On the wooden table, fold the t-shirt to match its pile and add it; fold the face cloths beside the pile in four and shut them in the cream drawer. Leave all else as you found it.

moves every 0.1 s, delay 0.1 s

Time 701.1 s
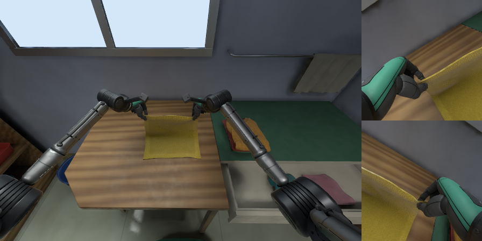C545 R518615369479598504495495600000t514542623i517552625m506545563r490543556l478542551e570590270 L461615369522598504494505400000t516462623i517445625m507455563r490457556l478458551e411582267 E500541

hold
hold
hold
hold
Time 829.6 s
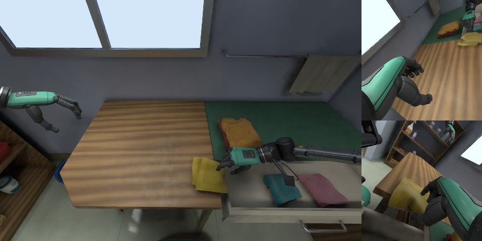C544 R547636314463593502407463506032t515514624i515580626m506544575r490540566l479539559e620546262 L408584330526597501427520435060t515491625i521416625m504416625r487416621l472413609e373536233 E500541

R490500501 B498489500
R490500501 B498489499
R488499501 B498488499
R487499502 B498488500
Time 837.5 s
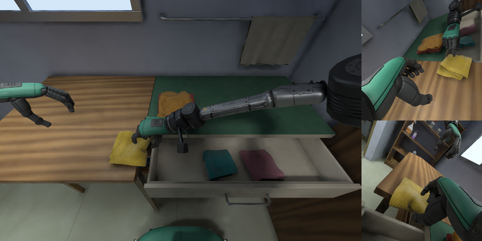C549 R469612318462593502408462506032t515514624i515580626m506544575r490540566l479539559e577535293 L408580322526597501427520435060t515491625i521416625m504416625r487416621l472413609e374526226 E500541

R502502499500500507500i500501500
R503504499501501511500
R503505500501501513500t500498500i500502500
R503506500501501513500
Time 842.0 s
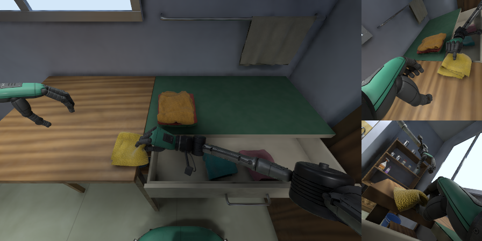C549 R464620318415553507447415504001t515536623i516559625m507544567r490541560l478540554e578584270 L408581322526597500427520435060t515491625i521416625m504416625r487416621l472413609e374526226 E500541

Rt502520492i504478491l501501499
Rt501521492i502477490
Rt500522491i498477489m500500499r500500499
Rt500523490i495478489
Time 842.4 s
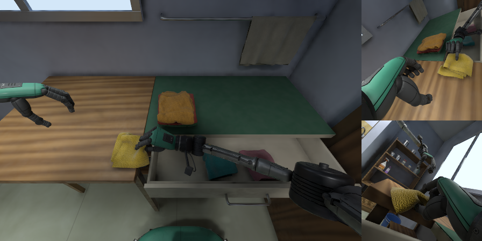C549 R464620318415553507447415504000t518536623i525557625m506545566r490542559l479541553e578584270 L408581322526597500427520435060t515491625i521416625m504416625r487416621l472413609e374526226 E500541

Rt505524490i505475488
Rt506525489i505474487m500500499l500500499
Rt505526489i504473487r500500499
Rt506527488i505472486m500500499
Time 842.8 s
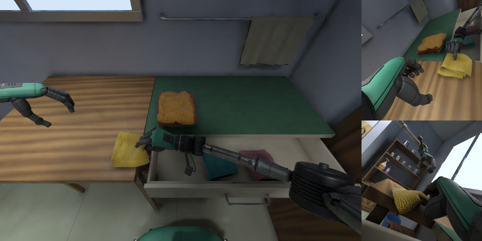C549 R464620318415553507447415504000t513537623i517558625m507544565r490542558l479541553e578584270 L408581322526597500427520435060t515491625i521416625m504416625r487416621l472413609e374526226 E500541

Rt506528487i506471485r500501499
R500496500t506529486i506470484m500500499r500501499
R499491499499500498500t506530486i506469484l500501499
R498486500499499497500t507531485i507468483
R497481500500499497500m500500499r500500499
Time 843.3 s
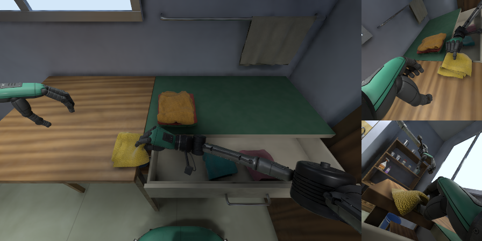C549 R464619318416554507446416505000t513538623i516558625m507545564r490543557l478541552e579583271 L408581322526597500427520435060t515491625i521416625m504416625r487416621l472413609e374526226 E500541

R497479500500499497500i506467482
R497478500500499496500
R497477500500499496500t507532484
R497476499500499496500
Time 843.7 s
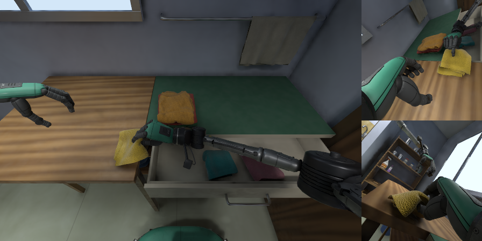C549 R462610318419558505442419504000t513537623i517558625m507545563r490543556l478542551e582577275 L408581322526597500427520435060t515491625i521416625m504416625r487416621l472413609e374526226 E500541

R498476500500498496500
R498477499499498496500
R498479500499499496500
R498481500500499496500
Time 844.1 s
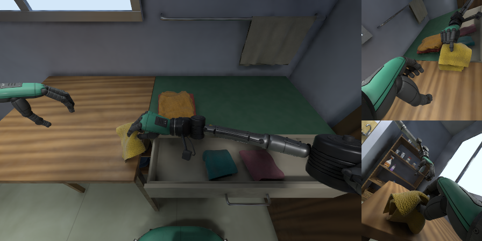C549 R461600318423563503437423503000t513537623i517558625m507545563r490543556l478542551e585569280 L408581322526597500427520435060t515491625i521416625m504416625r487416621l472413609e374526226 E500541

R500484500500498496500
R504486499500498496500
R510488499500499497500
R516489499500498497500
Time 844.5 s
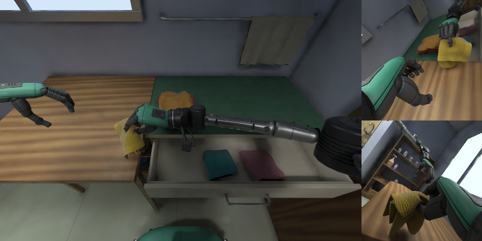C549 R462594318426568502432426502000t513537623i517557625m507545563r490543556l478542551e586560284 L408581322526597500427520435060t515491625i521416625m504416625r487416621l472413609e374526226 E500541

R521490500500498497500
R523493500500498497500
R522496500500498497500
R519498500
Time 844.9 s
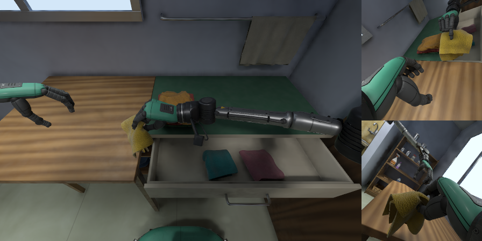C549 R470590318429571500429429501000t513537623i517557625m507545563r490543556l478542551e593553284 L408581322526597500427520435060t515491625i521416625m504416625r487416621l472413609e374526226 E500541

R517501500500499499500
R516505500
R515508500
R515510499500499499500
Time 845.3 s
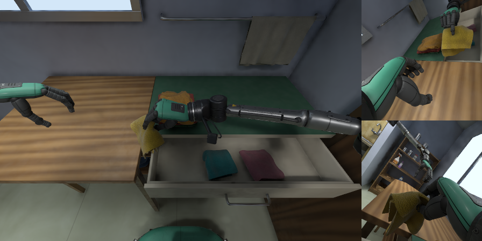C549 R477590318431572499428431500000t513537623i517557625m507545563r490543556l478542551e598551281 L408581322526597500427520435060t515491625i521416625m504416625r487416621l472413609e374526226 E500541

R514513500
R514516500
R513519500
R513521500500499499500
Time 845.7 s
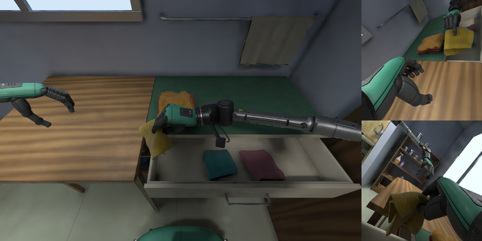C549 R484596318431573499427431499000t513537623i517557625m507545563r490543556l478542551e601553278 L408581322526597500427520435060t515491625i521416625m504416625r487416621l472413609e374526226 E500541

R510520500
R507516500
R504510499
hold
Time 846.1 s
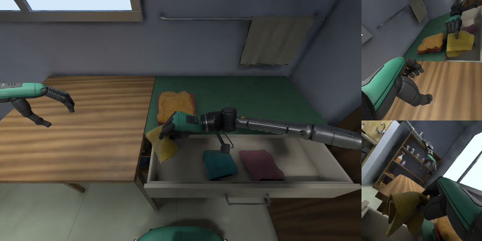C549 R488604318432573498427432499000t513537623i517557625m507545563r490543556l478542551e601556276 L408581322526597500427520435060t515491625i521416625m504416625r487416621l472413609e374526226 E500541

hold
R500499500
hold
hold
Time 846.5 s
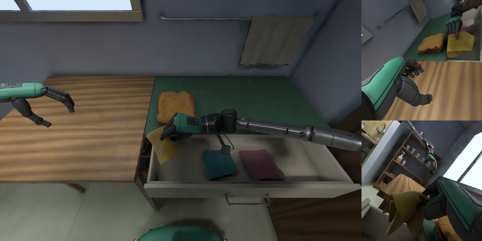C549 R489605318432573498427432499000t513537623i517557625m507545563r490543556l478542551e601557276 L408581322526597500427520435060t515491625i521416625m504416625r487416621l472413609e374526226 E500541

hold
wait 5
R501502499500502500500
R502504498499503500500
R503505498499503500500
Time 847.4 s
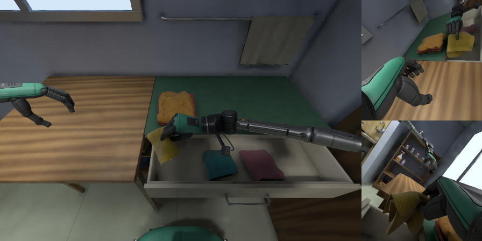C549 R489606317432573499427432500000t513537623i517557625m507545563r490543556l478542551e602557276 L408581322526597500427520435060t515491625i521416625m504416625r487416621l472413609e374526226 E500541

R502505499499503500500
R502505498499503500500
R502504498499504499500
R502504498499504499500
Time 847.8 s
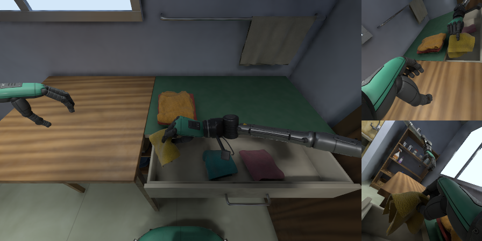C549 R490608317432573501427432504000t513537623i517557625m507545563r490543556l478542551e603558274 L408581322526597500427520435060t515491625i521416625m504416625r487416621l472413609e374526226 E500541

R501505498499503500500
R501506498499503500500
R501505499499503500500
R502505499499503500500
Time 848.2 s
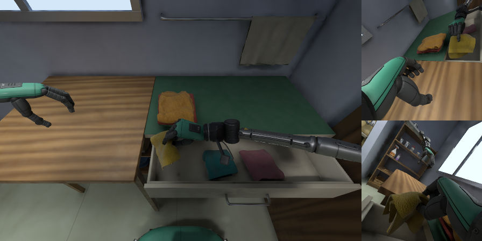C549 R491611316432574503427432509000t513537623i517557625m507545563r490543556l478542551e604560272 L408581322526597500427520435060t515491625i521416625m504416625r487416621l472413609e374526226 E500541

R502505498499503500500
R501505498499504500500
R500505499499504500500
R500505500499503500500
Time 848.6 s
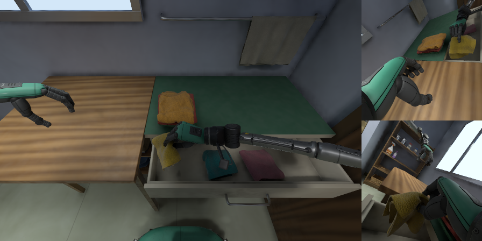C549 R491613316433574506428433514000t513537623i517557625m507545563r490543556l478542551e605562270 L408581322526597500427520435060t515491625i521416625m504416625r487416621l472413609e374526226 E500541

R500505500499503499500
R500505499
R500505499500502500500
R500506500
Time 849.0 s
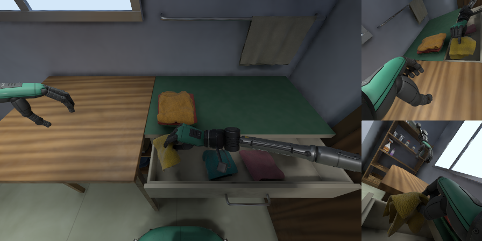C549 R491615316433574507428433517000t512537623i517557625m507545563r490543556l478542551e605563269 L408581322526597500427520435060t515491625i521416625m504416625r487416621l472413609e374526226 E500541

R500506499499501500500
R500505500
R500505500500501500500
R500505500500501500500
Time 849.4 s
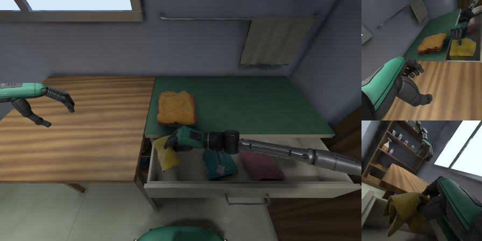C549 R491618316433574508428433519000t512537623i517557625m507545563r490543556l478542551e605565268 L408581322526597500427520435060t515491625i521416625m504416625r487416621l472413609e374526226 E500541

R500505500
R499505500499501500500
R499506500
R500506500
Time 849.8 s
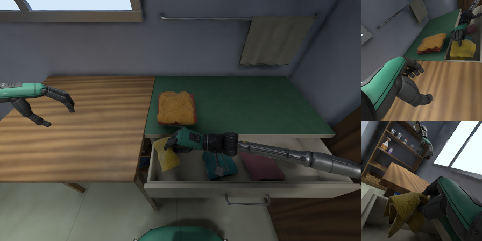C549 R491621316433574508428433521000t512537623i517557625m507545563r490543556l478542551e604567267 L408581322526597500427520435060t515491625i521416625m504416625r487416621l472413609e374526226 E500541

R499505500500501500500
R499505500
R499505500
R499505500
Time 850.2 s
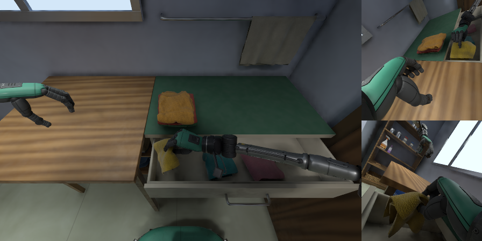C549 R491623316433574508429433521000t512537623i517557625m507545563r490543556l478542551e603569267 L408581322526597500427520435060t515491625i521416625m504416625r487416621l472413609e374526226 E500541

R499505500500501500500
R499505501
R499505501499501500500
R499505500
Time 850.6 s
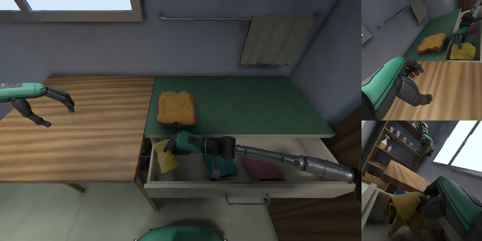C549 R490625316433574509429433522000t512537623i517557625m507545563r490543556l478542551e602571267 L408581322526597500427520435060t515491625i521416625m504416625r487416621l472413609e374526226 E500541

hold
hold
hold
hold
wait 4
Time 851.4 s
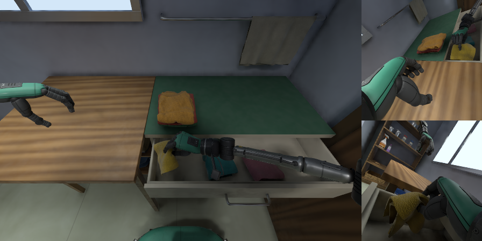C549 R490626316433574509429433523000t512537623i517557625m507545563r490543556l478542551e601571266 L408581322526597500427520435060t515491625i521416625m504416625r487416621l472413609e374526226 E500541

hold
R499501500
R498503501501499500500
R498504501501498499500
R499505501501498499500
R499505501501498499500
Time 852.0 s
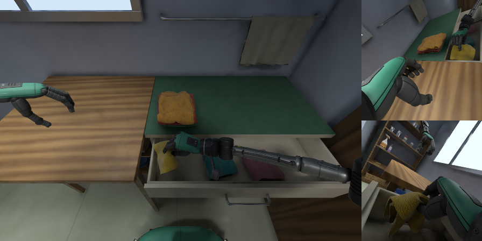C549 R489628316434574508428434521000t512537623i517557625m507545563r490543556l478542551e600572267 L408581322526597500427520435060t515491625i521416625m504416625r487416621l472413609e374526226 E500541

R499505500501498499500
R499505501501497499500
R500505501501497498500
R500505501501497498500
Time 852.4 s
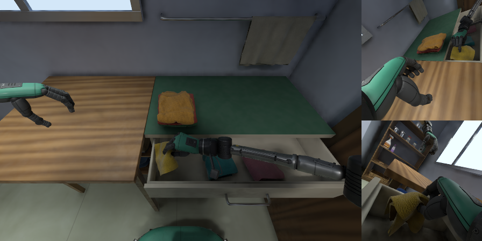C549 R489630317434575507427434518000t512537623i517557625m507545563r490543556l478542551e598572269 L408581322526597500427520435060t515491625i521416625m504416625r487416621l472413609e374526226 E500541

R500505501501497498500
R501504500501496498500
R503503501501497498500
R504503501500497498500
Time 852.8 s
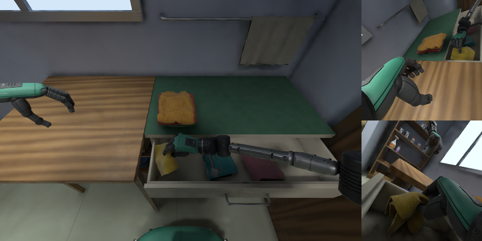C549 R489632317436577505424436513000t513537623i517557625m507545563r490543556l478542551e597571271 L408581322526597500427520435060t515491625i521416625m504416625r487416621l472413609e374526226 E500541

R505503500500497498500
R506502500501497498500
R506501500
R505501500500498499500
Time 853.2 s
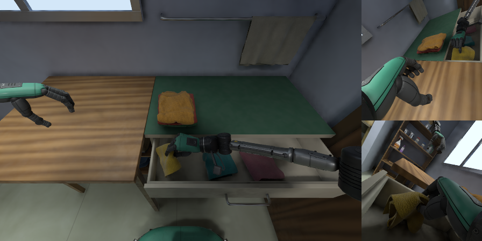C549 R491634317438578503422438509000t513537623i517557625m507545563r490543556l478542551e596569272 L408581322526597500427520435060t515491625i521416625m504416625r487416621l472413609e374526226 E500541

R505501500500497499500
R505501500501497498500
R505502501
R505502501500499499500
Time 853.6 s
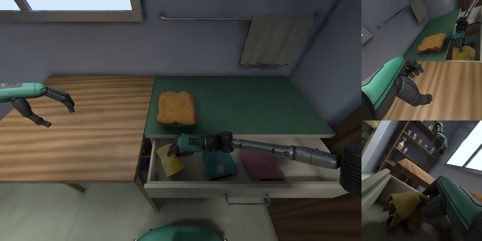C549 R494634317439579501421439506000t513537623i517557625m507545563r490543556l478542551e597568273 L408581322526597500427520435060t515491625i521416625m504416625r487416621l472413609e374526226 E500541

R506502500500498499500
R506502500501498498500
R505503500501498498500
R504503500
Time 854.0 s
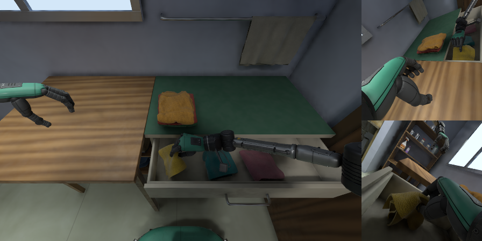C549 R496636317441580501420441504000t513537623i517557625m507545563r490543556l478542551e597567273 L408581322526597500427520435060t515491625i521416625m504416625r487416621l472413609e374526226 E500541

R504502500500499499500
R505502500500498499500
R506502500501498499500
R505502500501499499500
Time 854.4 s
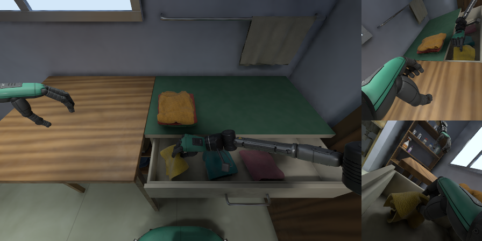C549 R498637317442581499419442501000t513537623i517557625m507545563r490543556l478542551e597567274 L408581322526597500427520435060t515491625i521416625m504416625r487416621l472413609e374526226 E500541

R505502500501499498500
R505502500
R505503500500498499500
R504503499500498499500
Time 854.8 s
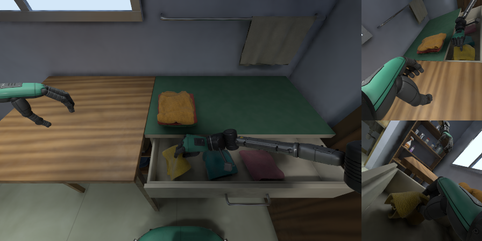C549 R500638318443582500418443499000t513536623i517557624m507545563r490543556l478542551e598566274 L408581322526597500427520435060t515491625i521416625m504416625r487416621l472413609e374526226 E500541

hold
hold
hold
hold
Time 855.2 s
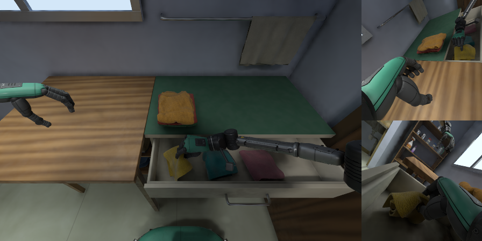C549 R501639317444583499417444498000t513536623i517557624m507545563r490543556l478542551e597566274 L408581322526597500427520435060t515491625i521416625m504416625r487416621l472413609e374526226 E500541

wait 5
R502500500
R504501500500500499500
R506502500
R506501500500500499500
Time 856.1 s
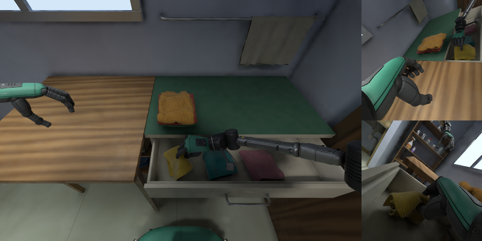C549 R502639317444583499417444498000t513536623i517557624m507545563r490543556l478542551e598566274 L408581322526597500427520435060t515491625i521416625m504416625r487416621l472413609e374526226 E500541

R505501500
R505502500500500499500
R505502500500500498500
R505502501
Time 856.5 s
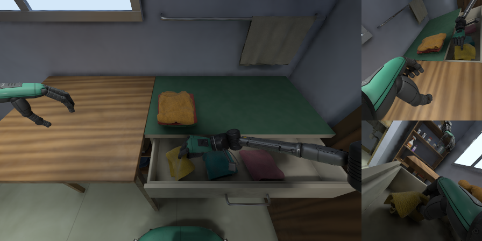C549 R505640317445584499416445498000t513536623i517556624m507545563r490543556l478542551e599566273 L408581322526597500427520435060t515491625i521416625m504416625r487416621l472413609e374526226 E500541

R505502501500500499500
R505503500500500499500
R505503500500500498500
R505503500
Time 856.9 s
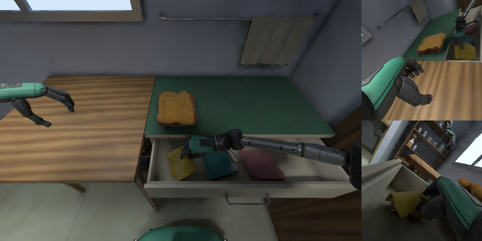C549 R507641318447585499415447498000t513536623i517556624m507544563r490543556l478542551e599565273 L408581322526597500427520435060t515491625i521416625m504416625r487416621l472413609e374526226 E500541

R505503500
R504503500500500499500
R504503500500500498500
R504503500t506534483
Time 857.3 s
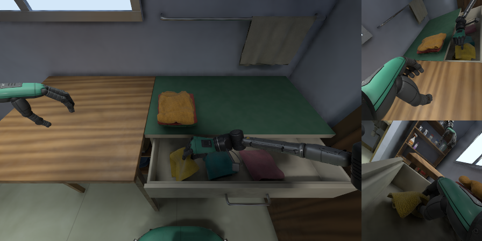C549 R509642318448585499415448499000t513536623i517556624m507544563r490543556l478542551e599565273 L408581322526597500427520435060t515491625i521416625m504416625r487416621l472413609e374526226 E500541

R504503501
R504504501500501499500
R503504500500501498500
R503504500500500498500
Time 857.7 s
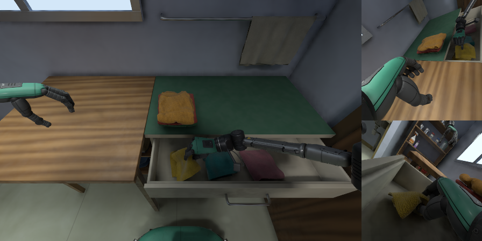C549 R511644318449586499414449499000t513536623i517556624m507544563r490543556l478542551e600565273 L408581322526597500427520435060t515491625i521416625m504416625r487416621l472413609e374526226 E500541

R503504500
R503504500501500499500
R503504500500500498500
R503504500
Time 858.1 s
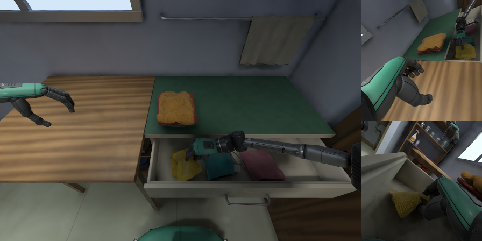C549 R512646318451587500413451499000t513536623i517556624m507544563r490543556l478542551e600566272 L408581322526597500427520435060t515491625i521416625m504416625r487416621l472413609e374526226 E500541

R503505500500500499500
R503505500
R503505500500500499500
R502505500
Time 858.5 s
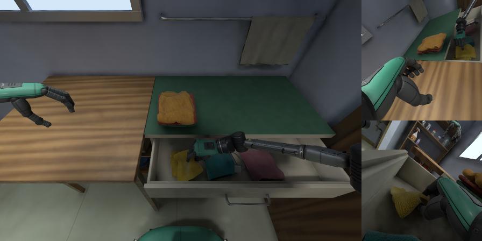C549 R513648318452588499412452499000t513536624i517556624m507544563r490543556l478542551e599566273 L408581322526597500427520435060t515491625i521416625m504416625r487416621l472413609e374526226 E500541

R502505500500500499500
R502504501501500498500
R502505500
R502505500500500499500
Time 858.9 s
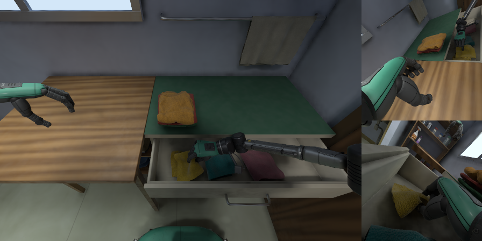C549 R514651318454589500411454499000t513536624i517556624m507544563r490543556l478542551e598567273 L408581322526597500427520435060t515491625i521416625m504416625r487416621l472413609e374526226 E500541

R502505500
R501503500500500499500
R500501500
hold
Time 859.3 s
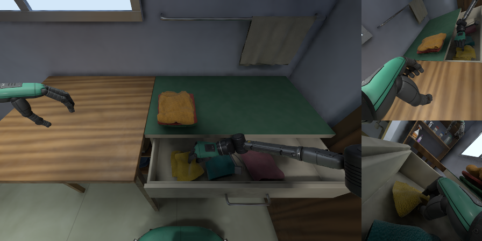C549 R515653318455589500411455499000t513536624i517556624m507544563r490543556l478542551e598568273 L408581322526597500427520435060t515491625i521416625m504416625r487416621l472413609e374526226 E500541

hold
R500500500500500500500
R499500500t505528488i504475488m500500502r500500501l501499501
R497500501t503512496i501490496m500497504r500500504l501498505
R496501501t502496500i499506500m500498508r500498509l500499505
R496501501t502498501i499504501m500500508r500498507l500499504
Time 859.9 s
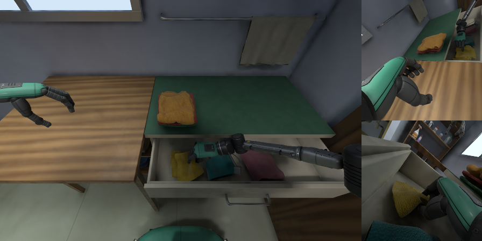C549 R514653319455589500411455499000t513535624i517557625m507544565r490543558l479541553e597568273 L408581322526597500427520435060t515491625i521416625m504416625r487416621l472413609e374526226 E500541

R496501501t502493501i498509501m499501507
R497500501t502490500i498511500m499502505r500500502l500500502
R498500500t502490499i499511499m500501502r500500502l500500502
R499500500t501495499i500505499
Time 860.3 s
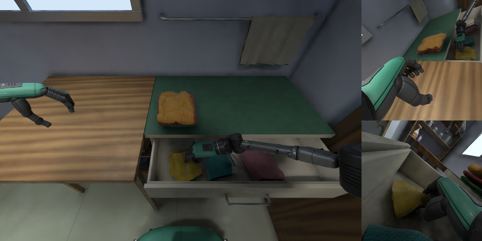C549 R513653319455589500411455499013t515527625i515567626m506543574r490541565l478540557e596568273 L408581322526597500427520435060t515491625i521416625m504416625r487416621l472413609e374526226 E500541

Rt500501500i500499500
Rt500508499i501496500l501499501
Rt501518496i502486497m500500497r500500497l501500499
Rt502527492i503477493l501500498
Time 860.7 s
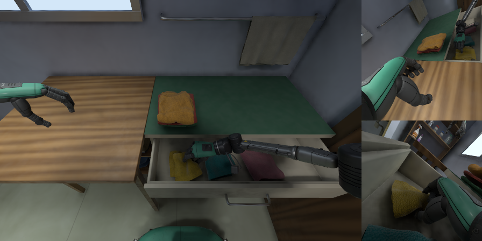C549 R512653319455589500411455499018t515524624i515570625m507544574r490541566l478540559e596569274 L408581322526597500427520435060t515491625i521416625m504416625r487416621l472413609e374526226 E500541

Rm500500497r500500497
Rt500511497i501490497m500500497r500500497l501500498
Rt500506499i501495499m500500497r500500497l501500498
R501499500t500503500i501497500m500500497r500500497l500500498
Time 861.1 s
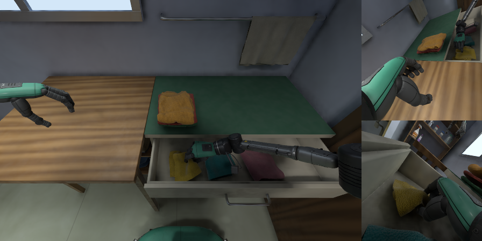C549 R512653319455589500411455499002t516536622i516561623m507544570r490540563l479540556e596569274 L408581322526597500427520435060t515491625i521416625m504416625r487416621l472413609e374526226 E500541

R504499500t499502500i500498500m500500497r500500497l500500498
R505498500t500500501i500500501m500500497l500500498
R505498500t499500500r500501498l500501499
R506498500i500500501m500500501r500501500l500501500
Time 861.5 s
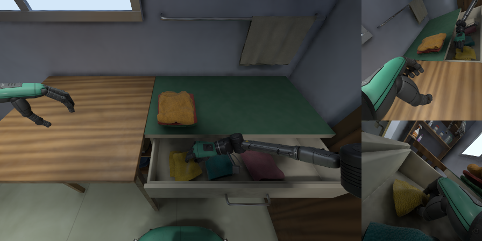C549 R514653319455589500411455499005t516534623i516564624m507544566r490540560l479540554e597568273 L408581322526597500427520435060t515491625i521416625m504416625r487416621l472413609e374526226 E500541

R506498500t500501500i500499500m500500503r500501502l500500502
R505497500t500501500i500499500m500499504
R505497500r500500503l500499503
R505497500t500501500m499500503
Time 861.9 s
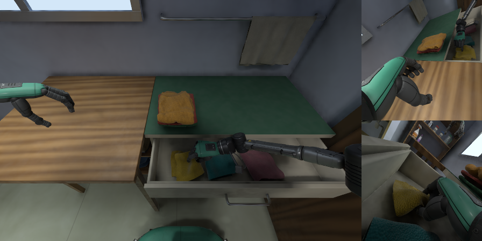C549 R516652319455589500411455499007t515532624i516565625m507544568r490541561l479540555e598567273 L408581322526597500427520435060t515491625i521416625m504416625r487416621l472413609e374526226 E500541

R505496500500499501500i500499500r500499502l500500502
R505496500m500500502r500499502
R505496500m500500502l501500501
R504495500
